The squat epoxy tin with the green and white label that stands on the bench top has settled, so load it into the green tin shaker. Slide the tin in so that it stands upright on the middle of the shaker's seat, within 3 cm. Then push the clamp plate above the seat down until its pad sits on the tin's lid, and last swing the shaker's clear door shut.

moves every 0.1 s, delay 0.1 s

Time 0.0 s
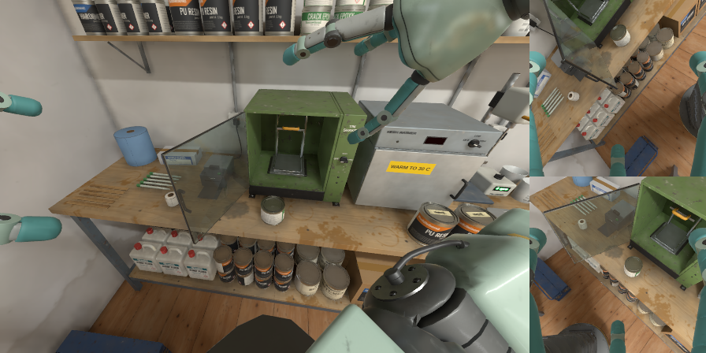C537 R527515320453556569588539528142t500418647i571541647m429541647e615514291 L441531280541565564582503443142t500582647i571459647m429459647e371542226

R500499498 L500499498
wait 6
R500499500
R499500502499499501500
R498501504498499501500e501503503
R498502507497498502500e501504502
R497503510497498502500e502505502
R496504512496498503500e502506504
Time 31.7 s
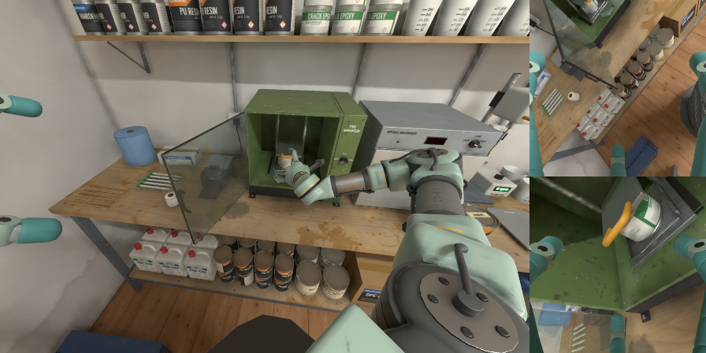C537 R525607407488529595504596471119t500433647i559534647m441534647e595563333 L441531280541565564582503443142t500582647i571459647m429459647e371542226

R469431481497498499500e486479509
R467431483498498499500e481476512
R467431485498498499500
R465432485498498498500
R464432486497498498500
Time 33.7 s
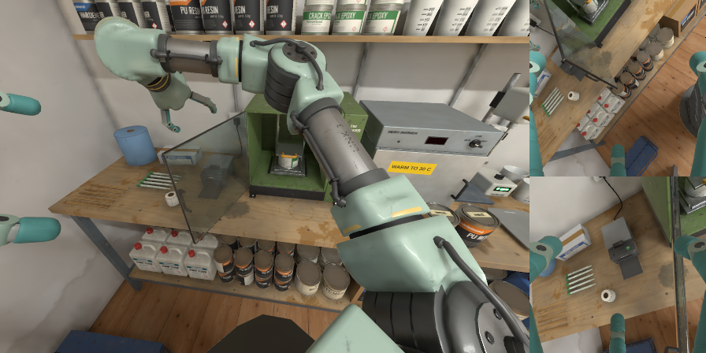C537 R444547385507565576547565440119t500433647i559534647m441534647e510517334 L441530280541565564582503443142t500582647i571459647m429459647e372541226

R464544480495501488500
R476537483497501491500
R486528488498501494500
R494516493
hold
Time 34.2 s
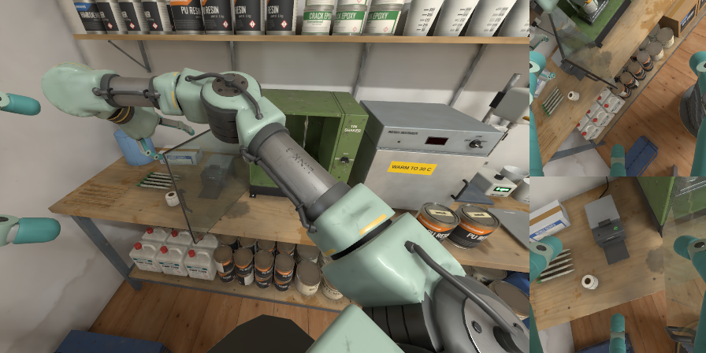C537 R429563378520568570556551435119t500433647i559534647m441534647e488527326 L442530279541565564582503443142t500582647i571459647m429459647e372541226

hold
hold
hold
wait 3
R504499499
R505499499
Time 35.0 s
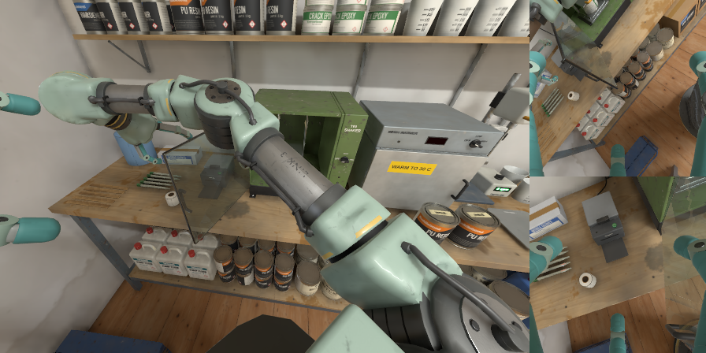C537 R428565377521568570556550434119t500433647i559534647m441534647e486529325 L442530280542565564582503443142t500582647i571459647m429459647e372541226

hold
hold
hold
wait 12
R508501496
R515502492499500500500
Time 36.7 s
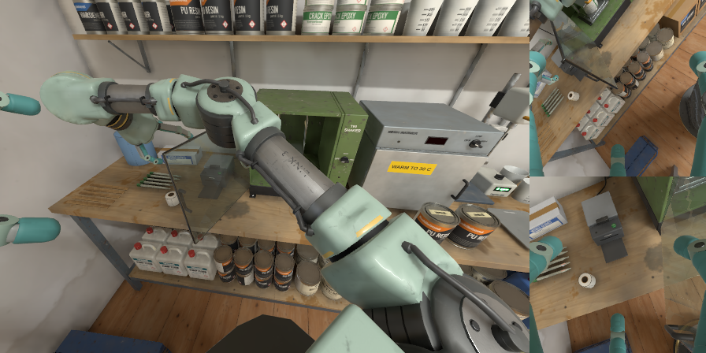C537 R429565377521568570556550434119t500433647i559534647m441534647e487528326 L442530280542565564582503443142t500582647i571459647m429459647e372541226

R523504488498500501500
R529505485497500501500
R535506484497500501500
R539507483497500501500
R546508482497499501500
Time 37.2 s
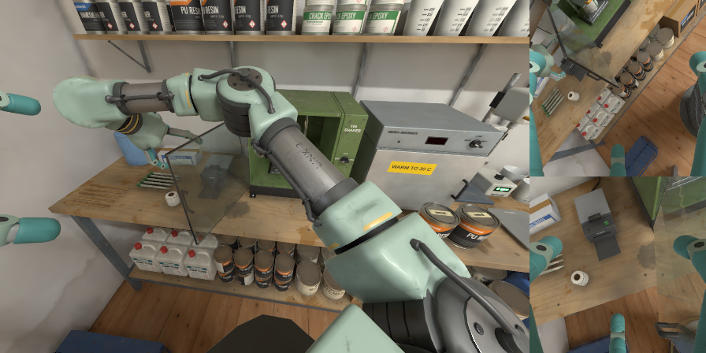C537 R437568373520570569556549434119t500433647i559533647m441534647e496525330 L442530280542565564582503443142t500582647i571459647m429459647e372541226

R554510482496499500500
R561511484496498500500
R565511487496497500500
R567511492497496500500
R568510496498496500500
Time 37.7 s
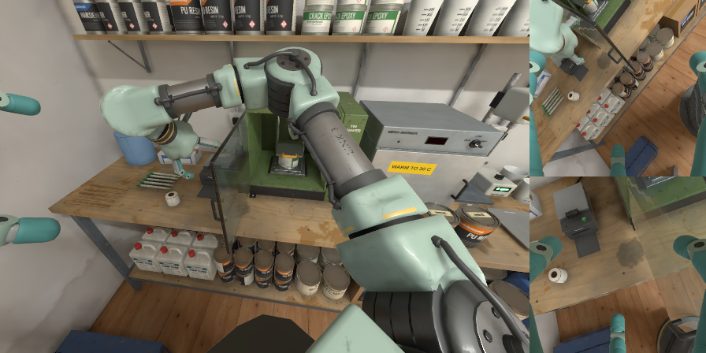C537 R457572367518573566558547433119t500433647i559533647m441534647e516519338 L442530280542565564582503443142t500582647i571459647m429459647e372542226

R568510502498495499500
R567509507499494499500
R566508512499493498500
R565507517500492498500
R563507523501491498500
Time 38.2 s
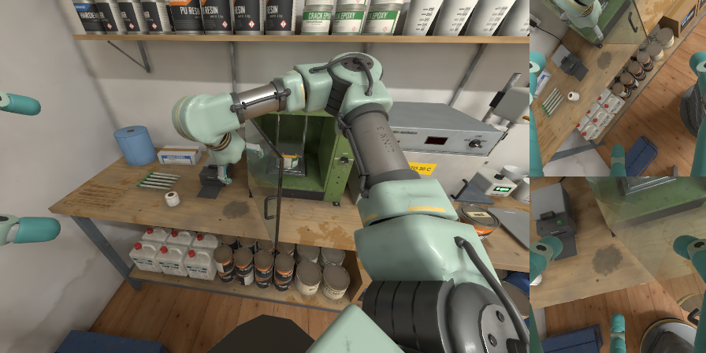C537 R483576368513574566563545437119t500433647i559533647m441534647e544522343 L441530280542565564582503443142t500582647i571459647m429459647e371542226

R560506528502489498500
R557505534503488498500
R554504538503487498500
R550504543504487498500
R545503546505486498500
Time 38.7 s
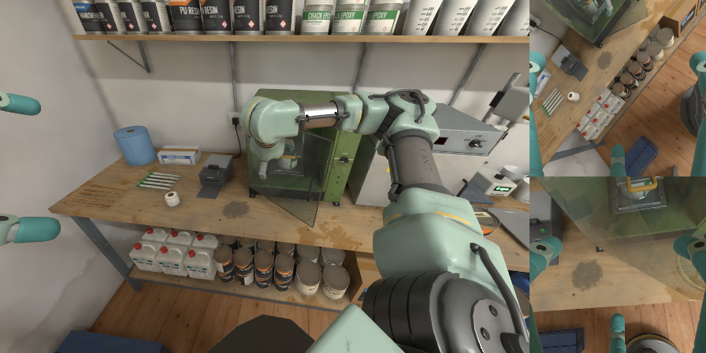C537 R506579380505573569573545448119t500433647i559533647m441534647e573538342 L441530280541565564582503443142t500582647i571459647m429459647e371542226

R537502544506486498500
R529500539506487498500
R520499530505490498500
R514498523504492498500
R509498518503494499500
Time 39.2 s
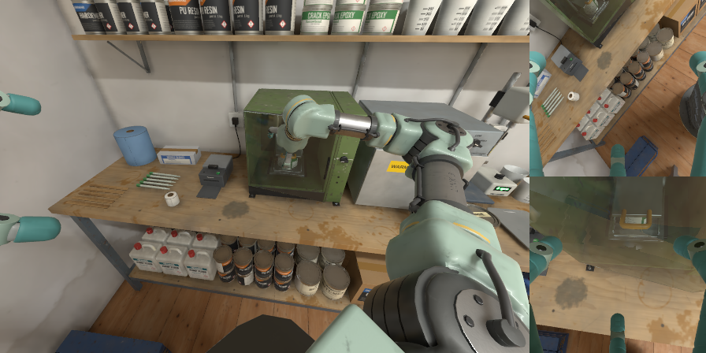C537 R520580397494568573582545464119t500433647i559533647m441534647e591550336 L441530280541565564582503443142t500582647i571459647m429459647e371542226

R507498516503494499500
R506499514502495500500
R505499512502495499500
R504498507
R502498503
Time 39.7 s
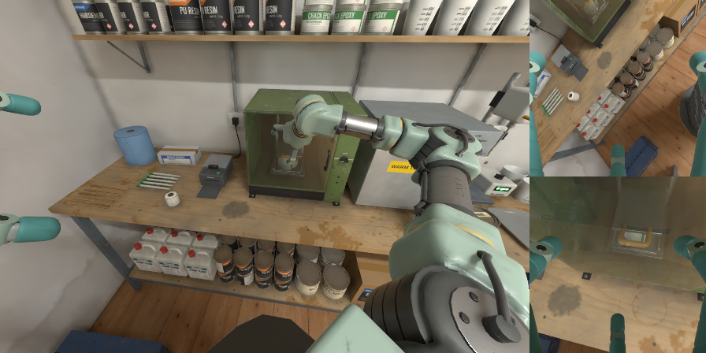C537 R523581404489566574585545472119t500433647i559533647m441534647e594552334 L441530280541565564582503443142t500582647i571459647m429459647e371542226

hold
hold
Ri504500499
Ri505500499
Ri506499499
hold
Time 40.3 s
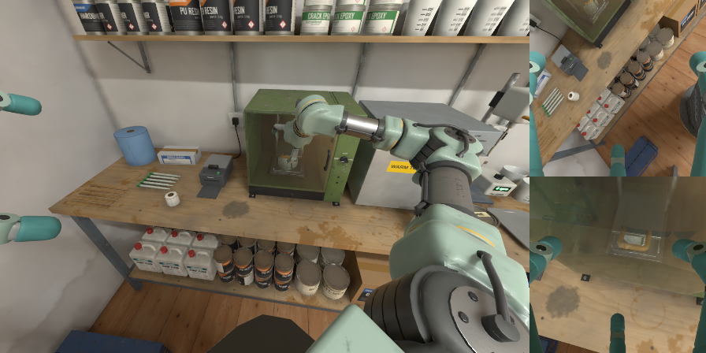C537 R523580405488566575585545474117t500433647i556534647m441534647e594552334 L441530280541565564582503443142t500582647i571459647m429459647e371542226

Ri507499499
R500498497
R500497492i508499499
R499494484t500492500i515503499m493504500
R498491473t500488500i521508497m488507499
R496489461i513508499m489507500
R495487451t500492500i502504501
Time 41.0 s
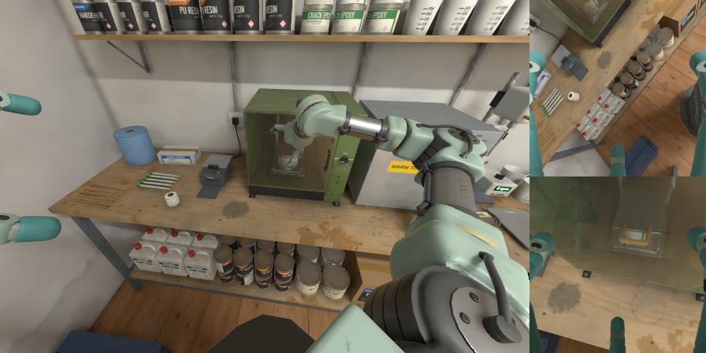C537 R523579400488566574585545474142t500424647i574539645m433539647e595552333 L441530280541565564582503443142t500582647i571459647m429459647e371542225

R495486448i495501502m498501500
R495486451
R496489459
R497491469
R498494479
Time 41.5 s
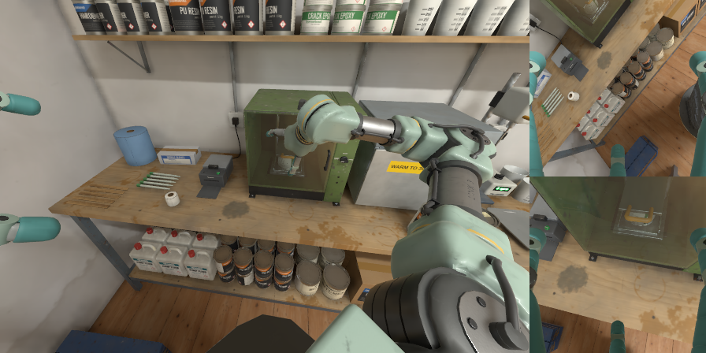C537 R521575382488565575585545474142t500418647i571541647m429541647e597550332 L441530280541565564582503443142t500582647i571459647m429459647e371542226

hold
hold
hold
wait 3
R499498498
R497498497
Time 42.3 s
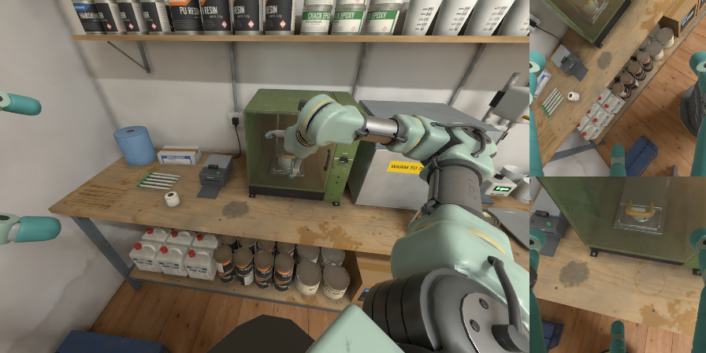C537 R521574379488566574585545474142t500418647i571541647m429541647e597549332 L441530280541565564582503443142t500582647i571459647m429459647e371542226

hold
hold
hold
hold
hold
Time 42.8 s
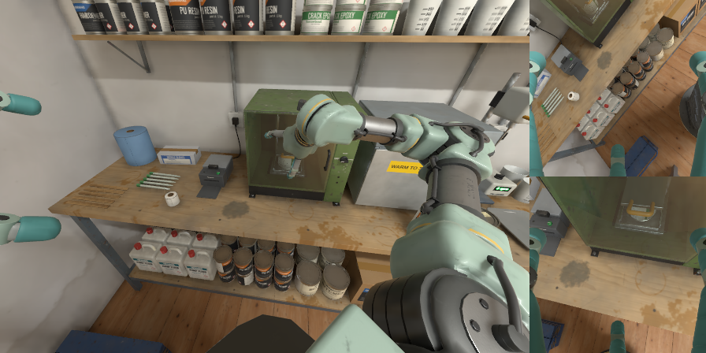C537 R520574378488566574585545474142t500418647i571541647m429541647e596549332 L441530280541565564582503443142t500582647i571459647m429459647e371542226

hold
hold
hold
hold
hold
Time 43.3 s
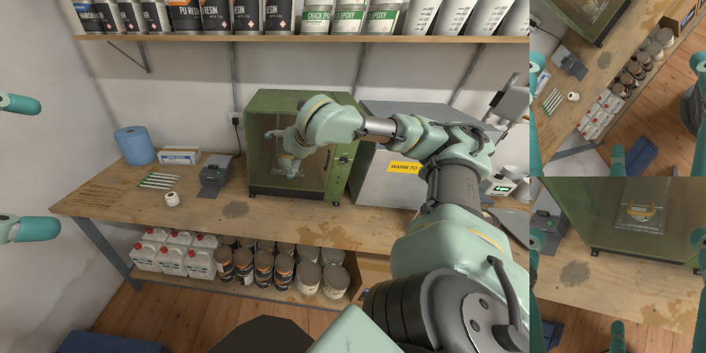C537 R520574378488566574585545474142t500418647i571541647m429541647e596549332 L441530280541565564582503443142t500582647i571459647m429459647e371542226

hold
hold
hold
hold
hold
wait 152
done
